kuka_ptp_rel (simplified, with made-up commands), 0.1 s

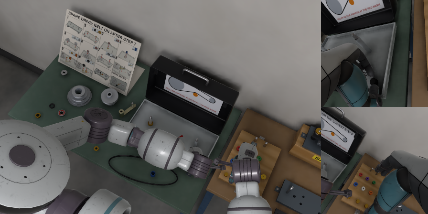R joints -7 74 19 125 61 -70 31, 520 -474 1117, 0 0 -100, 100 0 0, 119, tips 21 -14 152, 30 130 154, 6 130 155. L joints 63 -10 -89 75 31 -102 119, 533 -312 837, -13 -9 -99, -79 -59 16, 12, tips 24 -35 133, 26 -81 135, 9 -54 92. Torso joints 565. Base. Camera -144 -411 2537, 45 20 -87, 48 -88 5

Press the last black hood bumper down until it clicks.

L: PTP_REL {A1 0.00, A2 -0.03, A3 -0.01, A4 -0.06, A5 0.01, A6 0.02, A7 -0.02}
L: GRIP(10.8)
L: SET_thumb({thumb_x 0.9, thumb_y -0.7, thumb_z 0.0})
L: SET_index({index_x 0.1, index_y 2.0, index_z 0.0})
